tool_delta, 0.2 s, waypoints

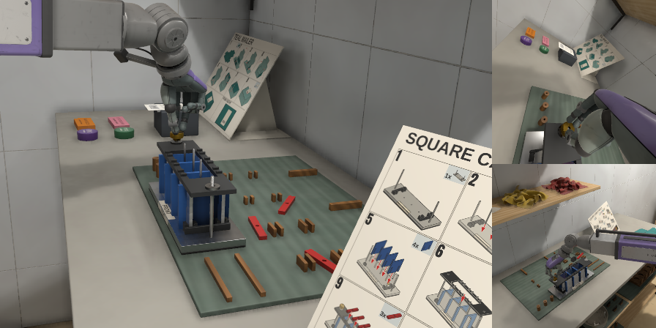R -128 281 1065, 0 100 -1, 22 1 97, 10, tips 14 36 121, 23 61 122, 7 61 122, -8 31 76, -18 32 68. Base. Camera 1229, 1 32 95, 100 -4 0

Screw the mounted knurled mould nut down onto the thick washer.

R500500506499500557490t503513495i499495498m499491497r500499496l502500496 B500500500
